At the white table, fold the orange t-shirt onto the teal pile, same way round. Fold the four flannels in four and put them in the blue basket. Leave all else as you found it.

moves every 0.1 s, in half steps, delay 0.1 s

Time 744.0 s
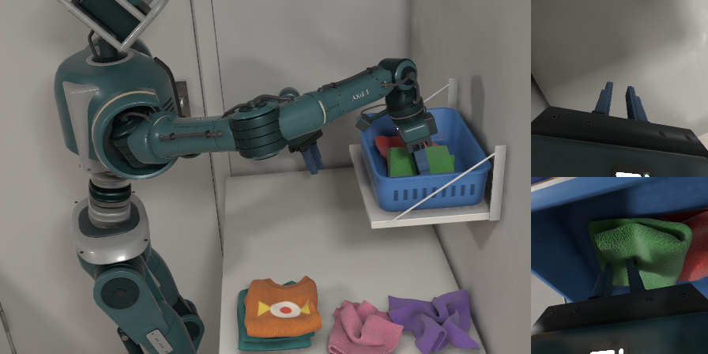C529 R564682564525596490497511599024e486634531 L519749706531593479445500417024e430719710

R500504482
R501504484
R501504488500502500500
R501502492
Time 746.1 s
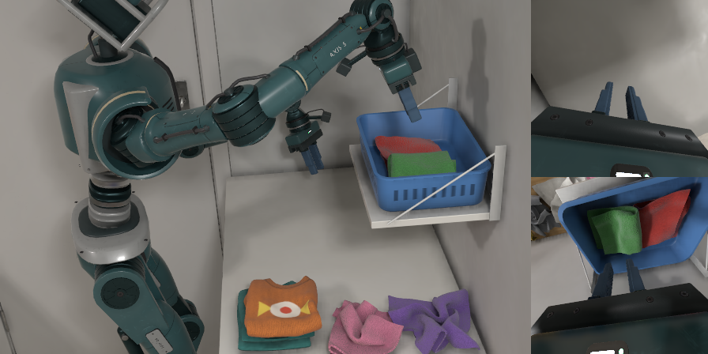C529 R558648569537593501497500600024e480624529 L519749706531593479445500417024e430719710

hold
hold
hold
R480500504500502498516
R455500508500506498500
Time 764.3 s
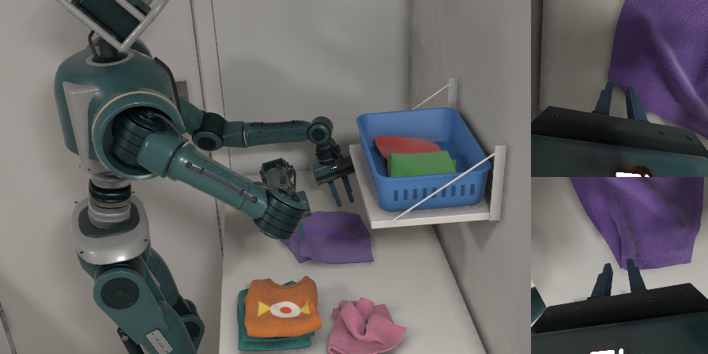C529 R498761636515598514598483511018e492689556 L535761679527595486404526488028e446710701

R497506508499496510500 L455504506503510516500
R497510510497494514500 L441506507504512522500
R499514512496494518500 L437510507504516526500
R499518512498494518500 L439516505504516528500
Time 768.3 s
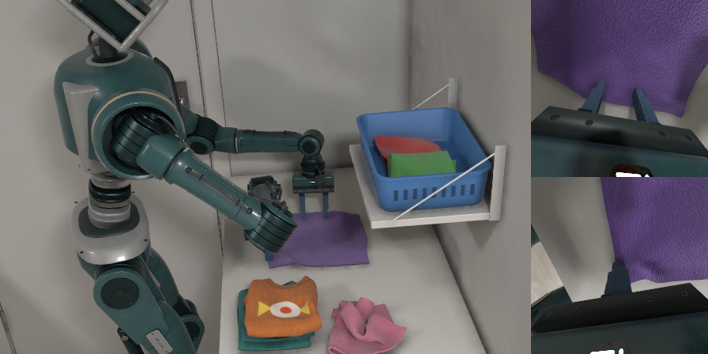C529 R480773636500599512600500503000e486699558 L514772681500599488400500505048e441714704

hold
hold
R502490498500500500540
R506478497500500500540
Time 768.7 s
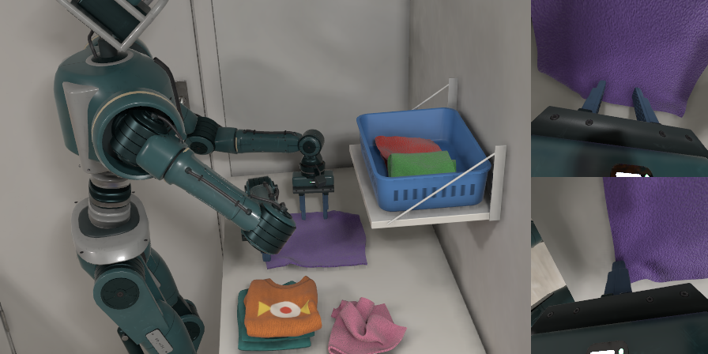C529 R479773636500599512600500502000e486699557 L514772681500599488400500505048e441714704

R522468496500500500540
R537468493500500502537
R553478493500502502500
R563490489500504500500
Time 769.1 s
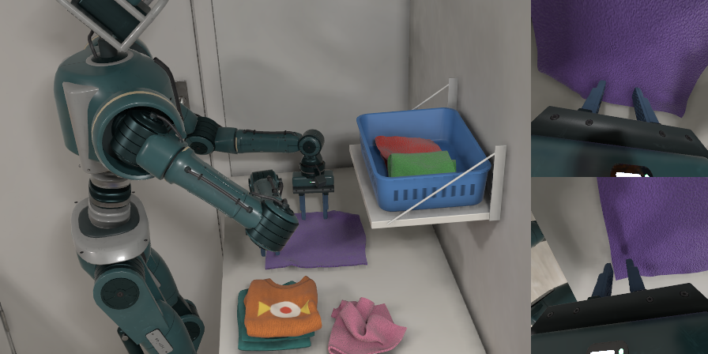C529 R486766635499599512600500502038e488695555 L514772681500599488400500505048e441714704

R565498490500504500500
R565498492500504500500
R565500492500504500500
R565502494500504500500
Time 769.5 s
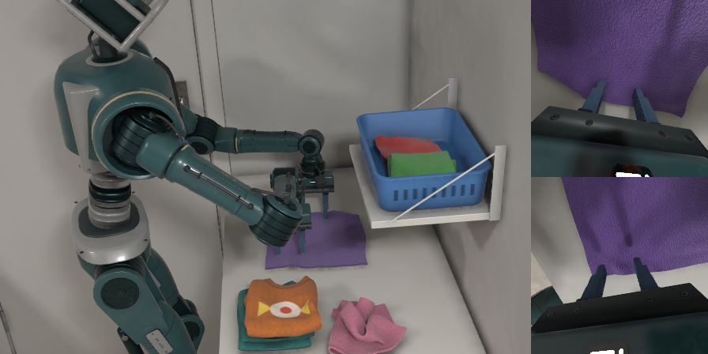C529 R498766633499599512600501499048e490692555 L514772681500599488400500505048e441714704

R561510495500504500500
R550520498
R536528501
R522528502
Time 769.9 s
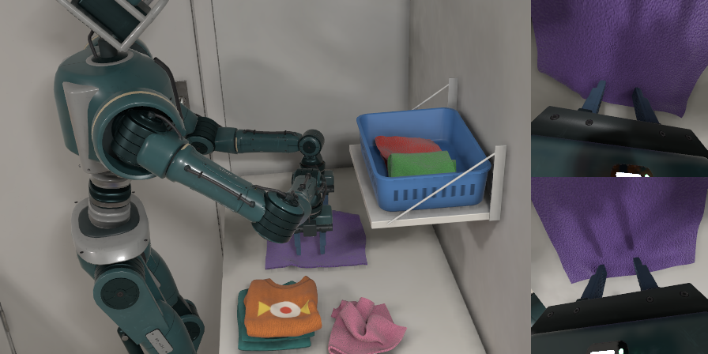C529 R510770632499599512600501497048e490692557 L514772681500599488400500505048e441714704

R508520501
hold
hold
hold
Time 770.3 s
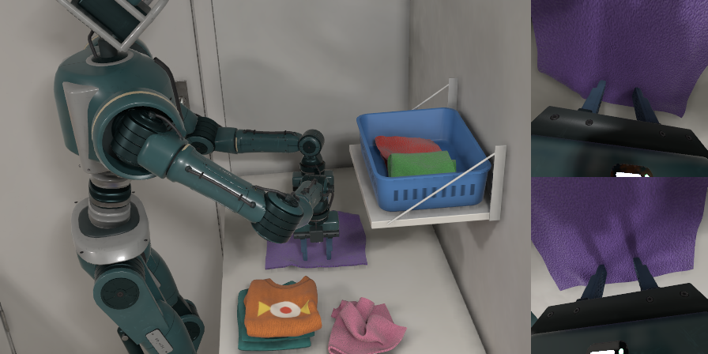C529 R511772632500599512600501497048e490693558 L514772681500599488400500505048e441714704

hold
R502504500 L500506500
R502506500
R500508500
R500508500
R500510500
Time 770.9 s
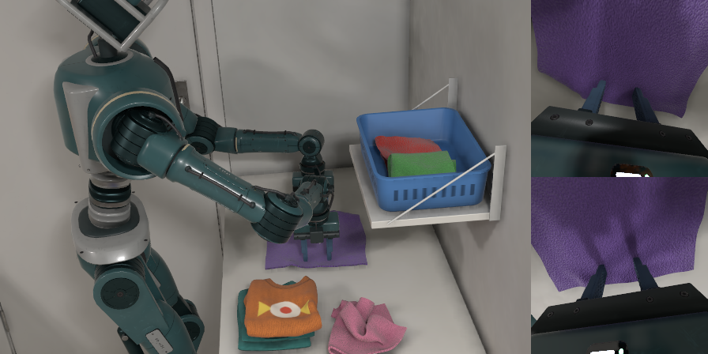C529 R511773632500599512600500497048e490694559 L514772681500599488400500505048e441714704

hold
L500508500
hold
R500506500
hold
L500506500
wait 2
R500506498500500500497 L500506500498500502497
hold
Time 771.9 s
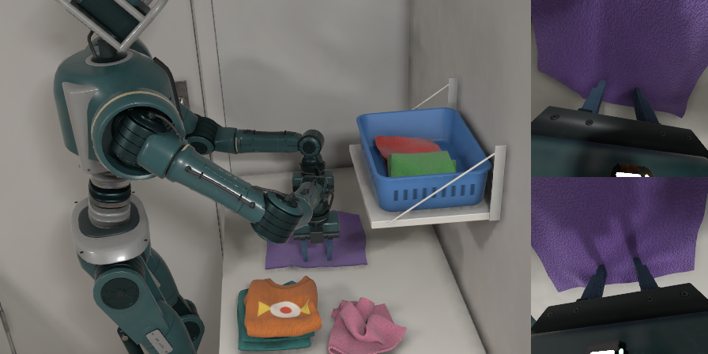C529 R512773632500599512600500497045e490694559 L514772681500599488400500505046e441714704

R498508500500500500497 L498508500500500502497
hold
R498506498500500500497 L498506500500500500497
hold
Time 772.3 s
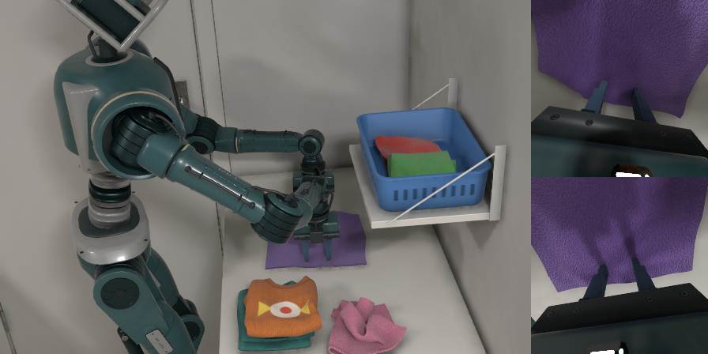C529 R512773633500599512600500497040e490694558 L514772681500599488400500505040e441714704

R500508498500502502497 L498508500500500502497
hold
R498508498500500500497 L498508500500500502497
hold
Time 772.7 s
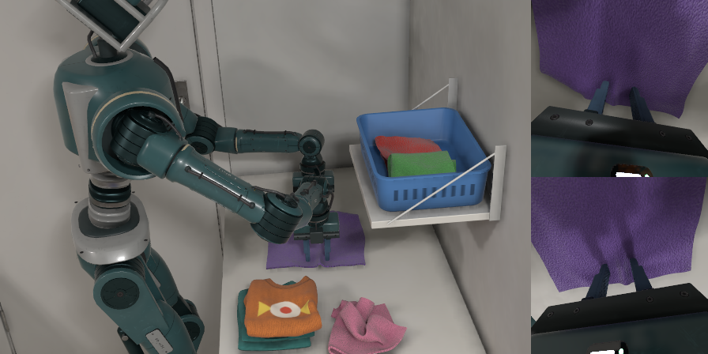C529 R512773633500599512600500497035e490694558 L514772681500599488400500505035e441714703

R498508498500500500497 L498508502500500502497
hold
R498506498500500502497 L498508502500500502497
hold
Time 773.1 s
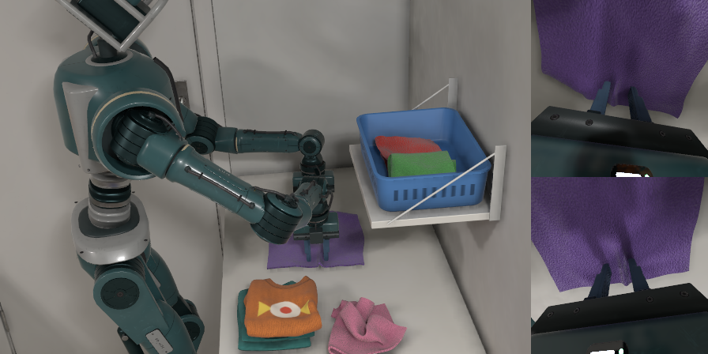C529 R511773633500599513600500497029e490694558 L514772681500599487400500505030e441714703

R500508498498500502497 L496508500500500502497
hold
R498508498500500500497 L498508502500498502497
L498508502
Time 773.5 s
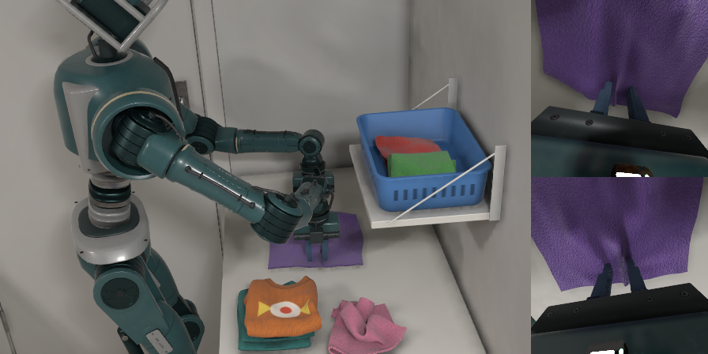C529 R512773633500599512600500497024e490694558 L514772680500599487400500505025e441714703

R498508498500500500497 L498508502502500500497
hold
R498506498498500502497 L498508502500500502497
hold
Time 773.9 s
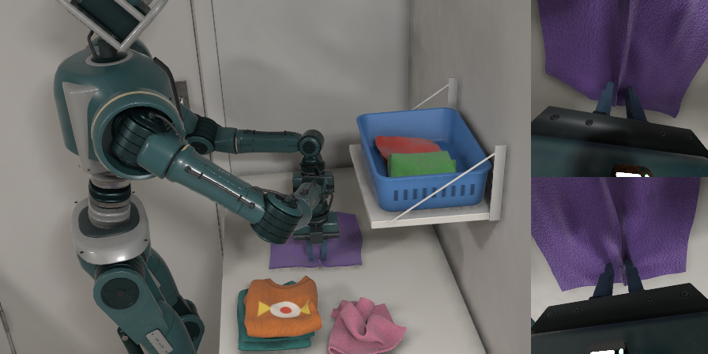C529 R511773633500599512600500497019e490694558 L514772680500599488400501505020e441714704

R500508498500500502497 L498508502500500502497
hold
R500508498500502500497 L498508502500500502497
hold
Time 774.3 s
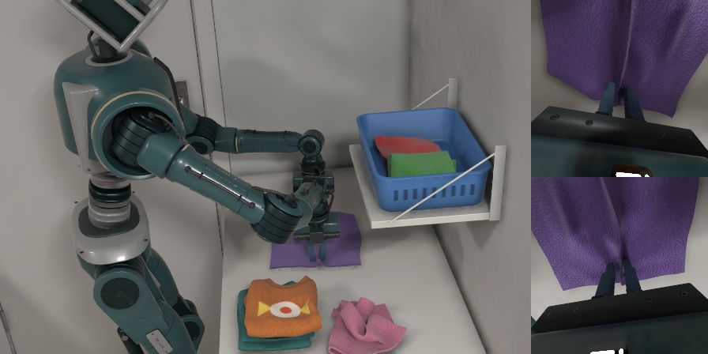C529 R512773633500599513600500497015e490694558 L514772680500599487400500505016e441714704

R498508498500500500497 L496508502500500502497
hold
L496508502502500502497
hold
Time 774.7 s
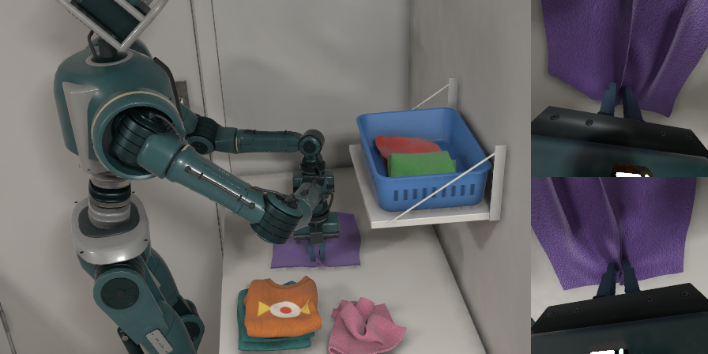C529 R512773633501599513600500497014e490694558 L514772680500599487400500505013e441714704

R498508498498500502497 L498508502500500502497
hold
hold
hold
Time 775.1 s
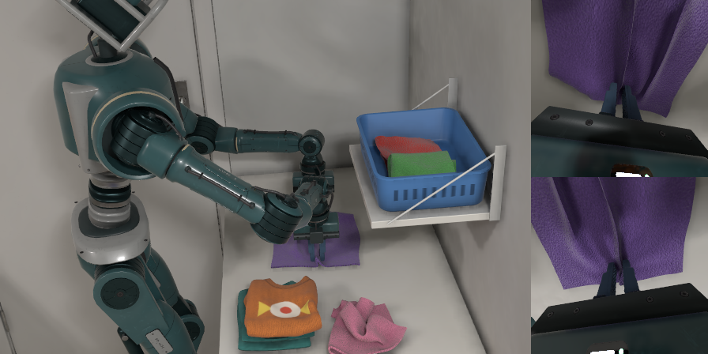C529 R512773633500599512600500497013e490694559 L514772680499599487400500505012e441714704

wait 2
R498506498500500500493 L498508502502498500494
R498506498500500500493 L498508502502498500494
R498508498500500500494 L498508502500500502495
R500508498
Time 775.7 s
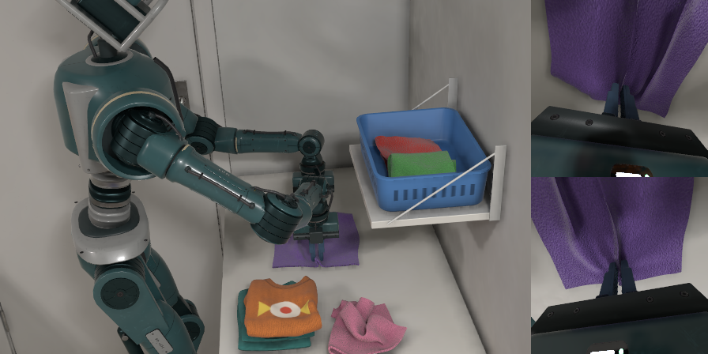C529 R511773633501599513600500497008e490694558 L514772680500599488400500504006e441714703

hold
hold
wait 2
R496498498498502496500 L496500502501500494500
R494486497497504488500 L494488501501502486500
